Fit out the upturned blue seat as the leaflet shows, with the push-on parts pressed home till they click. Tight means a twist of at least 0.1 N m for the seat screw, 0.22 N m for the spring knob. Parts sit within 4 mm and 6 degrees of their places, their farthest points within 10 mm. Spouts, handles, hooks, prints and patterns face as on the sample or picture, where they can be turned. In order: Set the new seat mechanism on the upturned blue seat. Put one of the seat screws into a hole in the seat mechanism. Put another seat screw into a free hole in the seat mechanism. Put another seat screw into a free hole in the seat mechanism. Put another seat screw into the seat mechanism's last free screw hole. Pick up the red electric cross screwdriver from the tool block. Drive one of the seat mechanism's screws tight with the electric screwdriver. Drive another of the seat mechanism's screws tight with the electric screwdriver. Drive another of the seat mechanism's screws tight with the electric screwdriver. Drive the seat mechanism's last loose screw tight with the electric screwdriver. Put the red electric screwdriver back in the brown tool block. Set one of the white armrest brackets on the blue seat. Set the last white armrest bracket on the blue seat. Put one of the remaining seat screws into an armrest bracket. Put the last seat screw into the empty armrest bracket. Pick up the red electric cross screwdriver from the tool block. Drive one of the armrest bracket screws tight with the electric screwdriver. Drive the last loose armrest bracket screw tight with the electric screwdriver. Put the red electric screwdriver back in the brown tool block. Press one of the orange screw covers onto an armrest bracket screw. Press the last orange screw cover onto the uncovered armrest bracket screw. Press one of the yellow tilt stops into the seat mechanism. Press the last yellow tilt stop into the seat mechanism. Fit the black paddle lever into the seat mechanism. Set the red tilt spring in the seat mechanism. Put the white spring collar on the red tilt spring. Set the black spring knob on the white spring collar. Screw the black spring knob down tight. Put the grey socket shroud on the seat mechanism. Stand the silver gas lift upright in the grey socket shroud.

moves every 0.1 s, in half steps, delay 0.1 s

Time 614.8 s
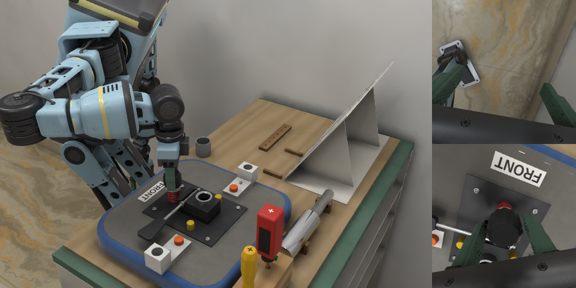C533 R473671470499600501501499600054e396619459 L413831673497599510555494583110e426701673

hold
R500500500500500500460
R500500500500500500460
R500500500500500500460
R500500500500500500490
R500500500500514500490
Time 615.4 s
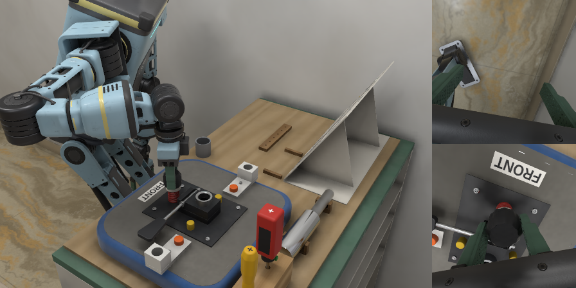C533 R473671471499600501501499600045e396619459 L413831673497599510555494583110e426701673

R500500500500556500490
R500500500500592500500e500504500
R500500500500608500500
R500500500500610500500
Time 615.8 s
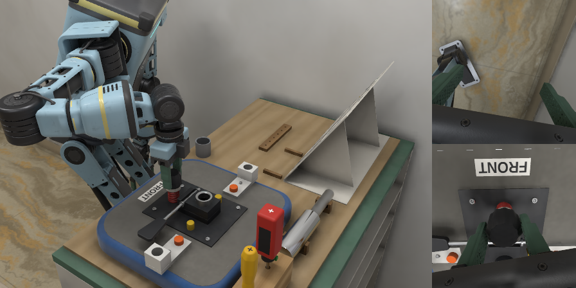C533 R473671471500600501546499589045e396619459 L413831673497599510555494583110e426701673

R500500500500610500500e500502500
R500500500500612500500
R500500500500612500500
R500500500499610502500e502502499
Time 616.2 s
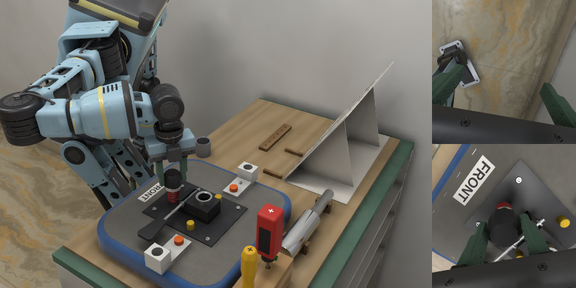C533 R473671471500600501599500516045e396619459 L413831673497599510555494583110e426701673

R500500500500610500500
R500500500500610500500
R500500500500612500500e500500500
R500500500500612500500
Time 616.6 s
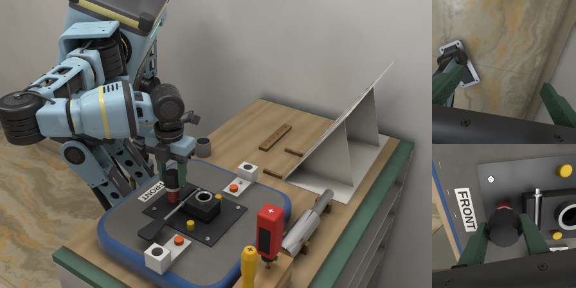C533 R473672471500600501579501438045e396619459 L413831673497599510555494583110e426701674

R500500500502610501500
R500500500500610500500e500502500
R500500500500612500500 Le497500495
R500500500502612501500
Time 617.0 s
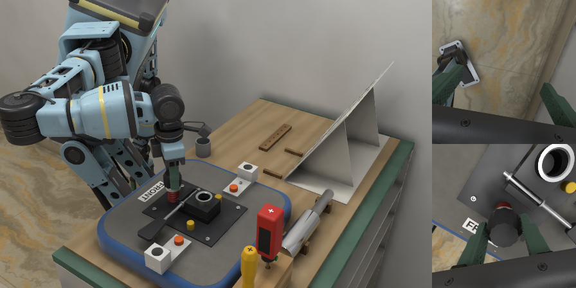C533 R473672471500600501519501402045e396619459 L413831674497599510555493583110e427701674

R500500500502610501500e500502500
R500500500500610500500
R500500500500610500500
R500502500502612501500e500502500
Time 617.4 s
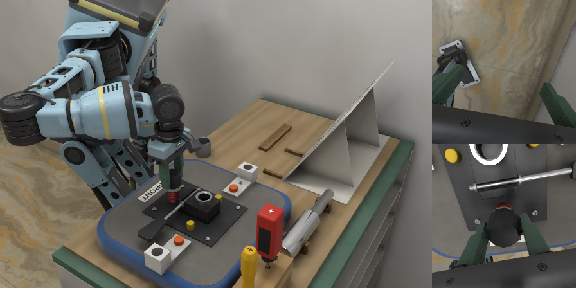C533 R473672471499600501433500426045e396619459 L413831673497599510555494583110e426701674

R500502500500612500500
R500502500500610500500
R500502500500610500500e498502499
R500502500500610500500
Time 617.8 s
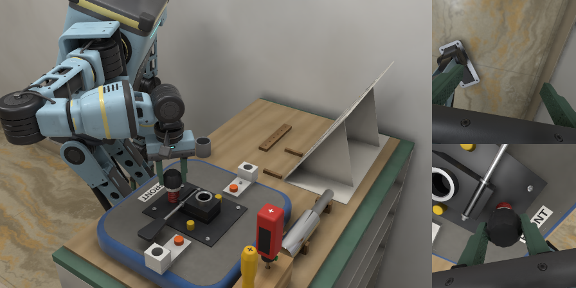C533 R473672471499600501401499489045e396619459 L413831673497599510555493583110e427701674

R500502500500612500500
R500502500500612500500e500502500
R500502500500610500500
R500502500500598500500
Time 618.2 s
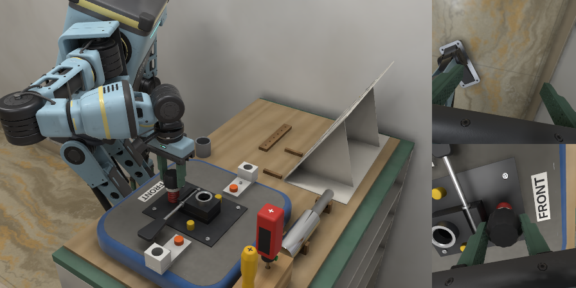C533 R473672471499600501432499573045e396620459 L413831673497599510555494583110e426701674

R500502500500556500500
R500500500500518500500
hold
hold
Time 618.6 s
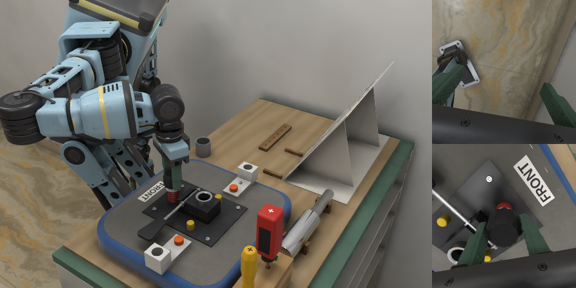C533 R473672471499600501452499588045e396619459 L413831673497599510555494583110e426701674

R500500500500500500510
R500500500500500500509
hold
hold
R500500500500486500500
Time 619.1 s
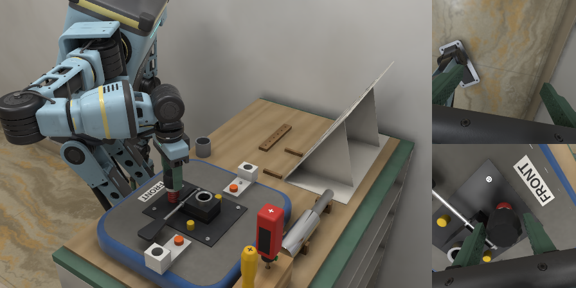C533 R473672471499600501452499588054e396619459 L413831673497599510555494583110e426701674

R500500500500444500500e500506500
R500500500500408500500
R500500500500392500500
R500500500500390500500e498502499
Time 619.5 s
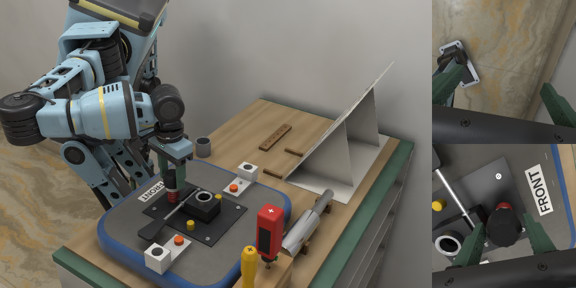C533 R473672471499600501417499556054e396619459 L413831673497599510555494583110e427701674

R500500500500388500500
R501500498500390500500
R500502500500390500500e500502500
R500500500500390500500
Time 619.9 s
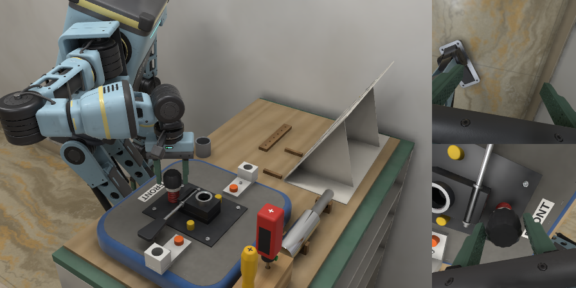C533 R473672470499600501401499488054e396619459 L413831673497599510555494583110e426701674

R500500500500388500500
R500500500500388500500e498502499
R500500500500390500500
R500500500500390500500
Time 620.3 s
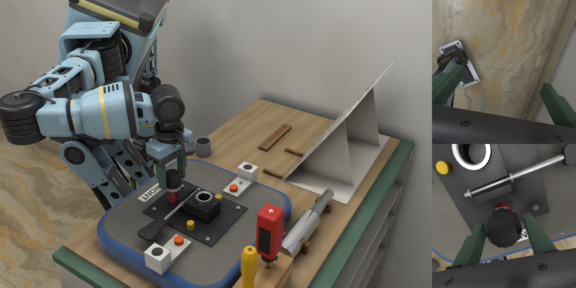C533 R473672471499600501442500419054e397619459 L413831674497599510555493583110e427701674

R500500500502390501500e498502499
R500500500502390501500
R500500500501388498500
R500500500501388498500e500502500
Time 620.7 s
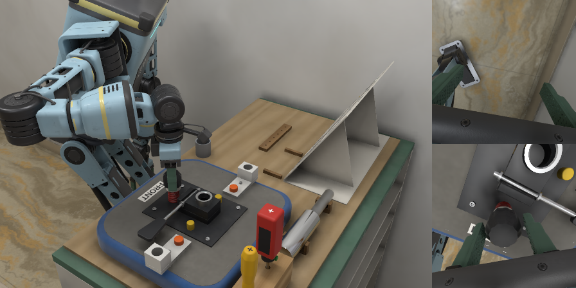C533 R473672470499600501520502402054e397619459 L413831673497599510555494583110e426701673

R500500500500390500500
R500500500500390500500
R500500500500390500500e500504500
R500500500500390500500
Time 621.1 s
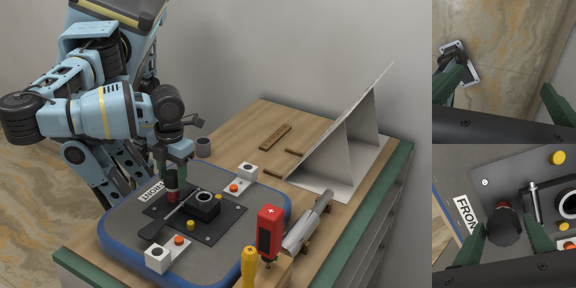C533 R473672470499600501585501448054e396619459 L413831673497599510555494583110e426701672

R500500500500390500500
R500500500500390500500e500502500
R500500500500388500500
R500500500500388500500
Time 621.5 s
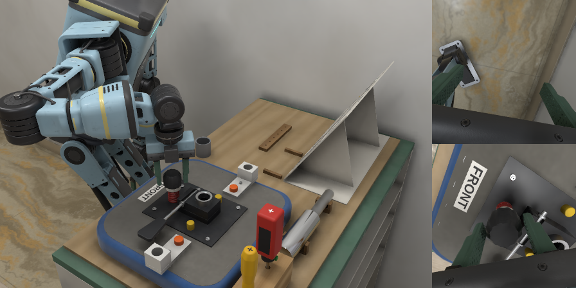C533 R473672470499600501593500537054e396620459 L413831673497599510555494583110e426701673

R500500500500390500500e500502500
R500500500500390500500
R500500500500390500500
R500500500500404500500e500502500
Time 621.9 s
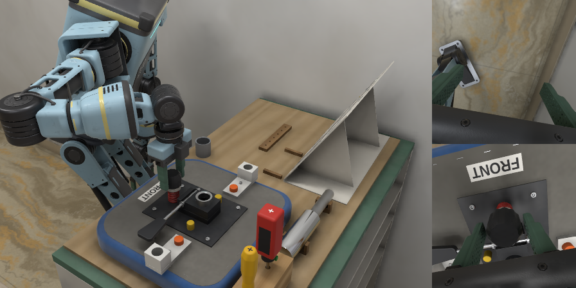C533 R473672470499600501536499593054e396619459 L413831674497599510555493583110e427701674

R500500500500444500500 Le497500495
R500500500
R500500500500498500500
hold
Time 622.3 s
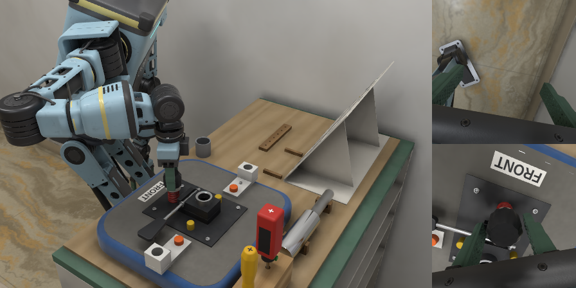C533 R473672470499600501502499600054e396620459 L413831673497599510555494583110e426701673

hold
R500500500500500500460
R500500500500500500460
R500500500500500500460
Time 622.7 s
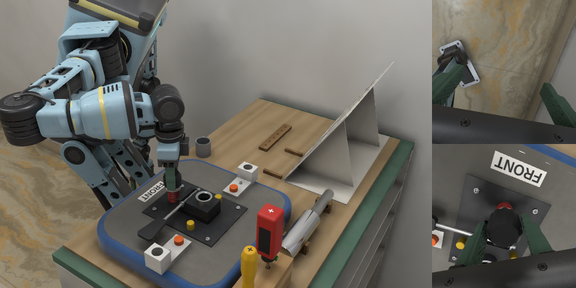C533 R473672471499600501501499600044e396620459 L413831673497599510555494583110e426701673

R500500500500500500490
R500500500500514500490
R500500500500556500490
R500500500500592500500e500502500
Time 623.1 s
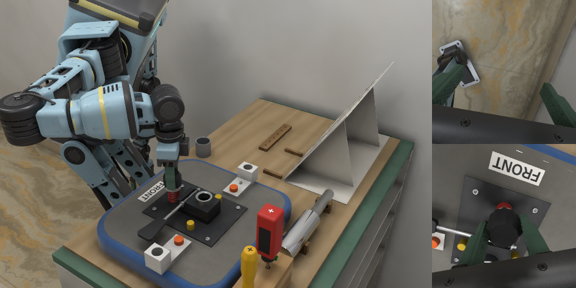C533 R473672471499600501510499599044e396620459 L413831673497599510555494583110e426701673

R500500500500608500500
R500500500500610500500
R500500500500610500500e500502500
R500500500500610500500
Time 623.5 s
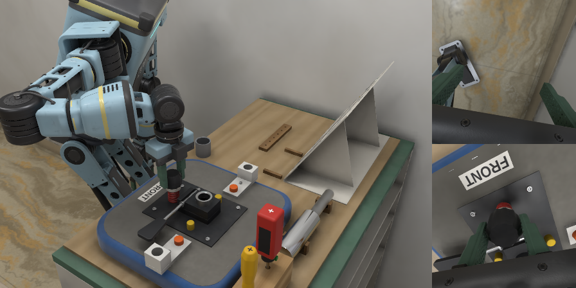C533 R473672471499600501578500562044e396619459 L413831673497599510555494583110e426701673

R500500500500612500500
R500500500500612500500e498502499
R500500500500610500500
R500500500500610500500
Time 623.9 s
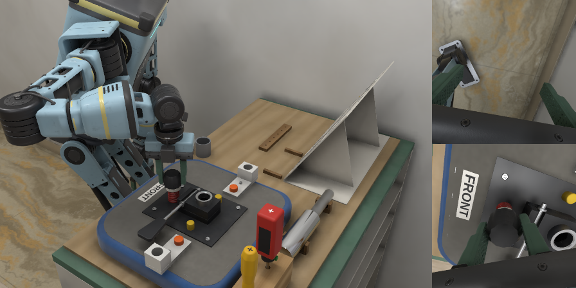C533 R473672471500600501599501485044e396620459 L413831673497599510555494583110e427701674

R500502500502612501500e500502500
R500502500500612500500
R500502500500610500500
R500502500500610500500e500502500
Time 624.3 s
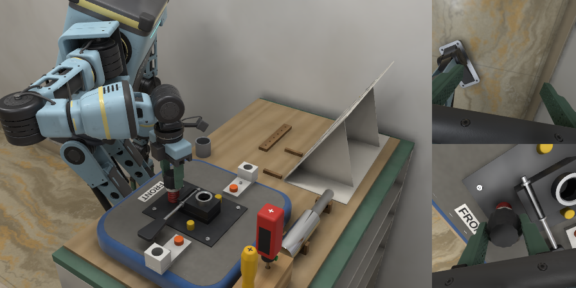C533 R473672471500600501547501412044e396619459 L413831673497599510555494583110e427701674

R500502500502610501500 Le495498494
R500502500500612500500
R500502500500612500500
R500502500502610501500e500504500
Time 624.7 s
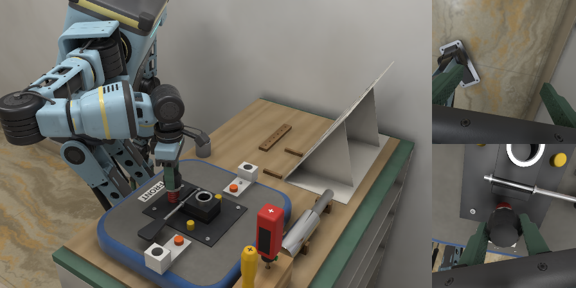C533 R473672471500600501467501405044e396619459 L413831673497599510555494583110e426701673

R500502500502610501500
R500500500500610500500
R500502500500612500500e500502500
R500502500500612500500
